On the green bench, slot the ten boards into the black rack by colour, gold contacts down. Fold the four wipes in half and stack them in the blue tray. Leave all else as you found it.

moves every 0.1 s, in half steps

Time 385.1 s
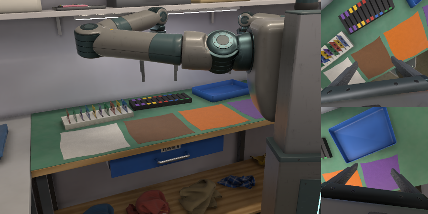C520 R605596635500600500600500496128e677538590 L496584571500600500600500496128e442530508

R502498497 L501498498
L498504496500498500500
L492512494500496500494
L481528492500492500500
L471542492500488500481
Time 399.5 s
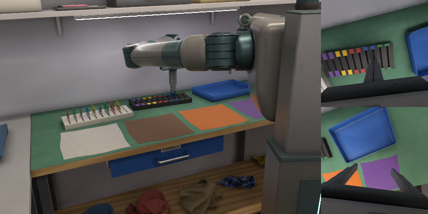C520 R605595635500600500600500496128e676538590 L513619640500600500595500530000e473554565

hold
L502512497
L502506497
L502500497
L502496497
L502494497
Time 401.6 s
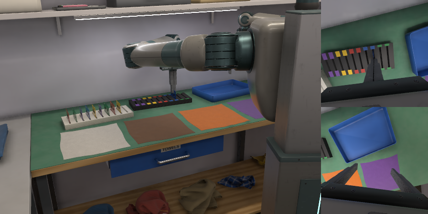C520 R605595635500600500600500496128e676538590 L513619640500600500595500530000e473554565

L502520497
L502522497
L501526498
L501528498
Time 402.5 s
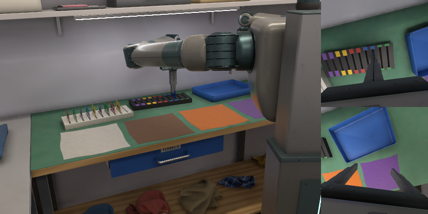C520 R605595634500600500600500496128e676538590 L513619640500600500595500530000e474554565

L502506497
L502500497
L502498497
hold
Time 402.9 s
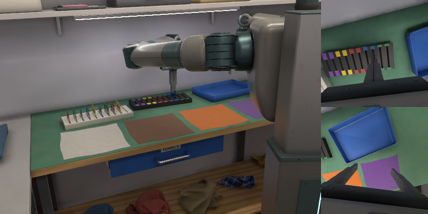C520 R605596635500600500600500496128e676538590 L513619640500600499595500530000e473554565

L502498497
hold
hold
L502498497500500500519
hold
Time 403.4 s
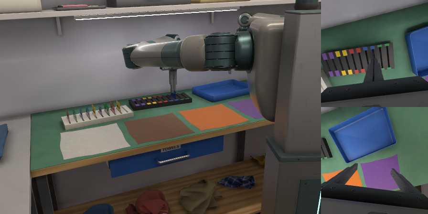C520 R605596635500600500600500496128e677538590 L513619640500600500595500530015e473554565

hold
hold
hold
hold
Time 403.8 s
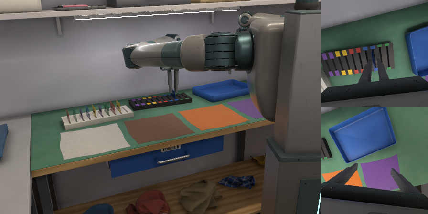C520 R605596635500600500600500496128e677538590 L513619640500600499595500530020e473554565

L501490498
L501480498
L501460498
L499446497
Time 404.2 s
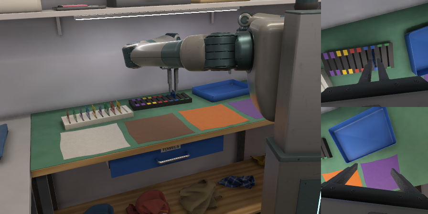C520 R605596635500600500600500496128e677538590 L513617640500600499595500530020e473553565

L495442494
L488448489
L477460481
L463472472500498500500e474486475
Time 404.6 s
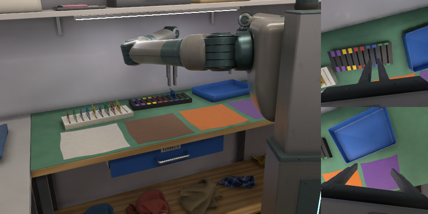C520 R605596635500600500600500496128e677538590 L511609639500600500595500530020e471550564

L445484460e461490461
L428492450500496500500e450490446
L410496440500494500500
L399496432500494500500
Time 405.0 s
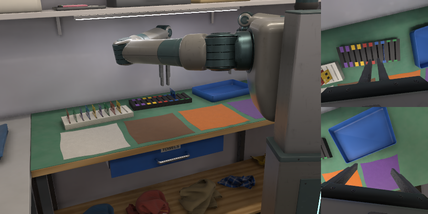C520 R605596635500600500600500496128e677538590 L501607632500600500595500532020e463548555

L392498427500494500500
L390498426500494500500
L389498425500492500500
L390496426500492500500
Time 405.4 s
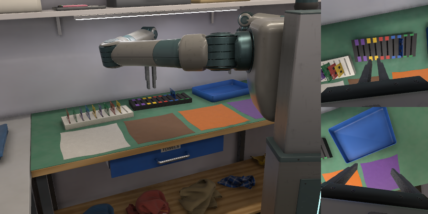C520 R605596635500600500600500496128e677538590 L483607620500600500593500536020e453547540

L389496425500492500500
L390496426499494502500
L388496427499494502500
L392498427499494502500
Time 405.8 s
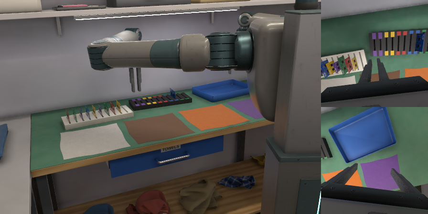C520 R605596635500600500600500496128e677538590 L464607608500600500592500539020e446545525

L400500433500494500500
L413504442
L432510455
L451518466
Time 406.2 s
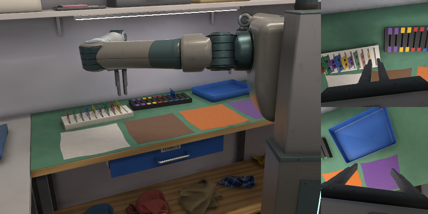C520 R605596635500600500600500496128e677538590 L449608599500600500591499541020e442544513

L470522477
L485522487
hold
hold
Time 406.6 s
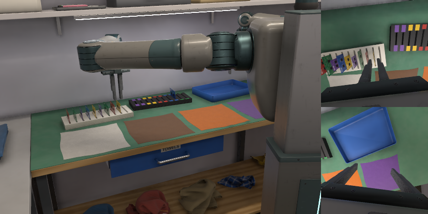C520 R605596635500600500600500496128e677538590 L445612596500600500591500541020e442544510

hold
hold
L501502498
L501506498
L501514498
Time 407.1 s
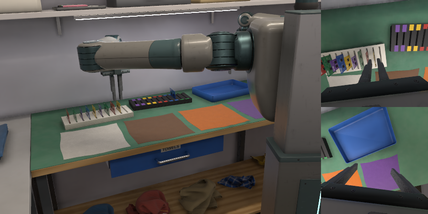C520 R605596635500600500600500496128e677538590 L445613596500600500591500542020e442544510

L501522498
L501528498
L499530497
L499524497
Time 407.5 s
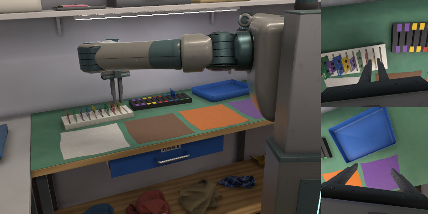C520 R605596635500600500600500496128e677538590 L445618596500600500591500542020e442545511

L499516497
hold
hold
hold
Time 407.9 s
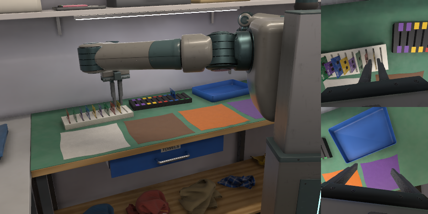C520 R605596635500600500600500496128e677538590 L444619596500600500591500542020e442545511

L503498499500498500481
hold
hold
hold
hold
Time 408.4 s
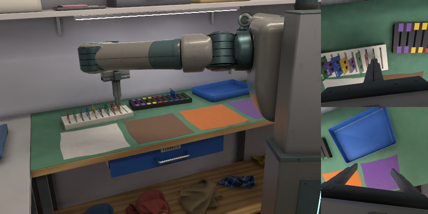C520 R605596635500600500600500496128e677538590 L445619596500600500591500542001e442545511

hold
L502492497
L502484497
L501470498
L501458498
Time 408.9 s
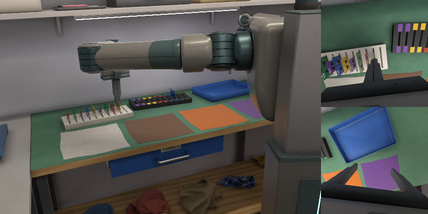C520 R605596635500600500600500496128e677538590 L445617596500600500591500542001e442545511

L504450501
L511446505
L520452514
L531462522500502500500
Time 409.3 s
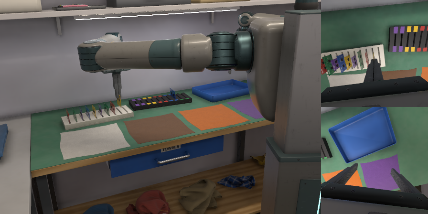C520 R605596635500600500600500496128e677538590 L446609597500600500591500542001e442544511

L543474532499504502500e511500544
L555484543500506500500
L567492554500508500500
L579496565500508500500
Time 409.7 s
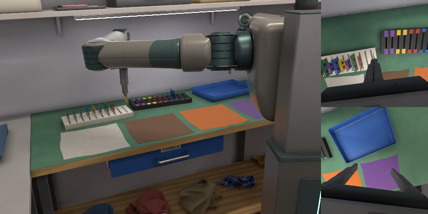C520 R605596635500600500600500496128e677538590 L455607605500600500592500539001e444544519

L590498574500508500500
L596498579502510501500
L599496578502510501500
L594496575502510501500e547504594
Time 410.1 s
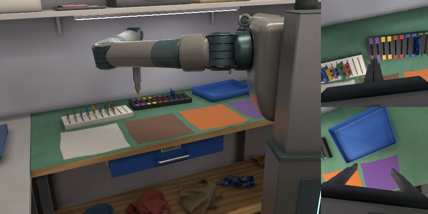C520 R605596635500600500600500496128e677538590 L470607618500600500594500534001e450547533

L584496568502508501500e547504586
L572498557500506500500
L558502546
L546508535
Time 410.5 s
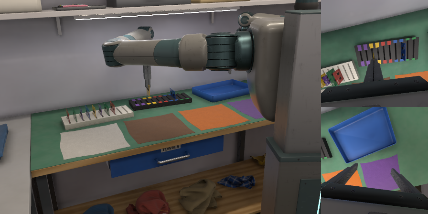C520 R605596635500600500600500496128e677538590 L481608628500600500595500531001e456547545

L533518526
L523528516
L513528509502502501500
L508522503
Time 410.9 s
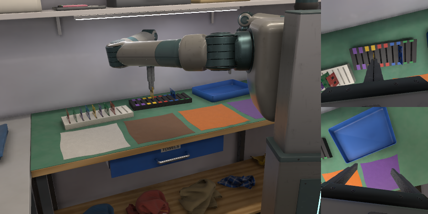C520 R605596635500600500600500496128e677538590 L485612631500600500595500531001e459549549

hold
hold
hold
hold
L501500498
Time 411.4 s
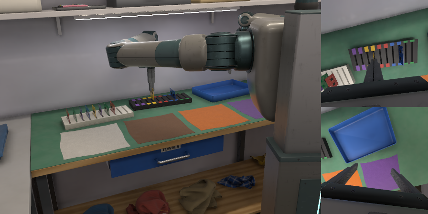C520 R605596635500600500600500496128e677538590 L485613631500600500595500530001e459550549

L499504497
L499510497
L502512497
L502512497
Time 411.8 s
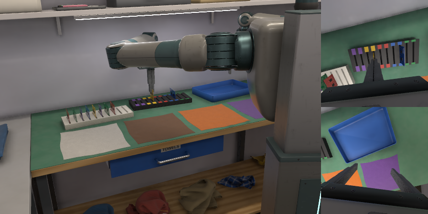C520 R605596635500600500600500496128e677538590 L485615631500600500595500530001e459550549

L502512497
L501512498
L501512498
L501512498
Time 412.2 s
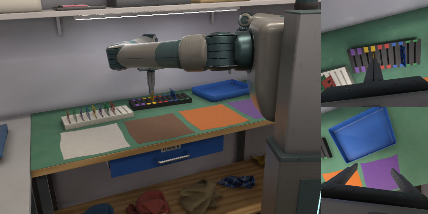C520 R605596635500600500600500496128e677538590 L485617631500600500595500530001e459551549

L502510497
L502510497
L502510497
L501512498
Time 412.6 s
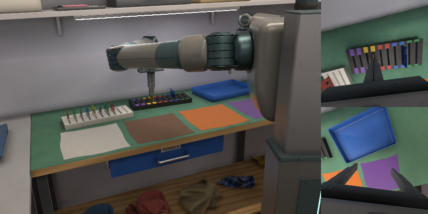C520 R605596635500600500600500496128e677538590 L485619631500600500595500530001e459552549

L501512498
L501514498
L501498498
hold
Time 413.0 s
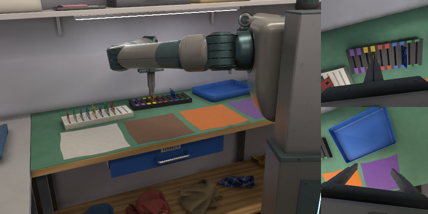C520 R605596635500600500600500496128e676538590 L485619631500600500595500530001e460552549

hold
hold
hold
hold
L501498498500500500519
